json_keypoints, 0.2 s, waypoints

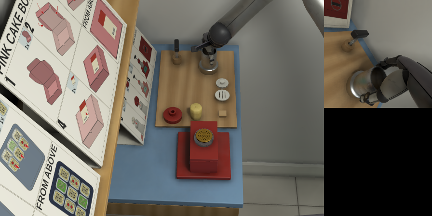R 426 -456 78, 0 0 -100, 10 -100 0, 65, tips 12 1 104, 20 78 106, 6 79 105, -8 34 55. Base. Camera 615 860 1352, -1 -65 -76, -100 7 -4
{"arm": {"points": [426.4, -456.2, 198.1, 422.2, -413.9, 78.1, 430.6, -498.8, 78.1], "thumb": [12.1, 0.5, 104.4], "index": [19.6, 78.1, 105.7], "middle": [5.6, 78.7, 105.3], "ring": [-8.0, 33.7, 55.1]}, "base": [0.0, 0.0, 0.000]}

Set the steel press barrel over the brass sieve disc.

{"arm": {"points": [426.7, -456.3, 198.1, 423.2, -421.7, 78.0, 430.1, -491.0, 78.1], "thumb": [13.1, 12.5, 104.5], "index": [19.6, 68.1, 105.7], "middle": [5.6, 66.7, 105.4], "ring": [-8.0, 33.7, 55.2]}, "base": [-0.1, -0.1, 0.000]}
